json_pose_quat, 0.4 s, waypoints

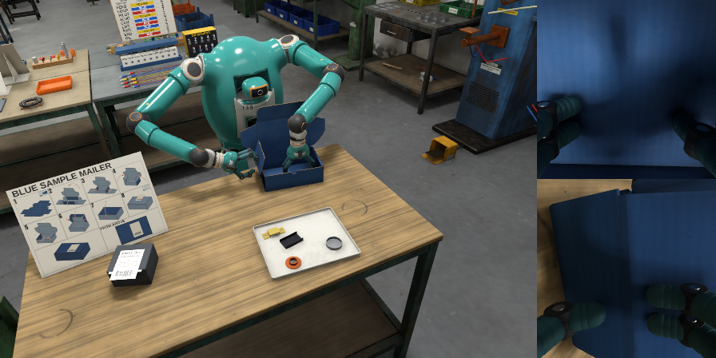R 427 -133 902, 16 90 -40, 10 39 92, 29, tips 0 -24 129, 12 22 131, -12 22 130. L 484 28 840, 0 0 -100, 25 97 0, 74, tips 0 46 145, 12 -44 147, -12 -46 147. Base. Camera 1585 -542 1739, -75 29 -59, 41 91 -7
{"right": {"position": [0.427, -0.133, 0.902], "rotation": [0.041, 0.086, 0.832, 0.546], "gripper": 0.029, "thumb": [0.000, -0.024, 0.129], "index": [0.012, 0.022, 0.131], "middle": [-0.012, 0.022, 0.130]}, "left": {"position": [0.484, 0.028, 0.840], "rotation": [0.000, -0.127, -0.992, -0.001], "gripper": 0.074, "thumb": [0.000, 0.046, 0.145], "index": [0.012, -0.044, 0.147], "middle": [-0.012, -0.046, 0.147]}, "base": [0.000, 0.000, 0.000]}

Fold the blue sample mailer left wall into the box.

{"right": {"position": [0.433, -0.110, 0.887], "rotation": [0.030, 0.094, 0.867, 0.489], "thumb": [0.000, -0.023, 0.130], "index": [0.012, 0.022, 0.130], "middle": [-0.012, 0.023, 0.130]}, "left": {"position": [0.482, 0.030, 0.826], "rotation": [0.003, -0.125, -0.992, -0.022], "gripper": 0.078, "index": [0.012, -0.054, 0.147], "middle": [-0.012, -0.044, 0.148]}}
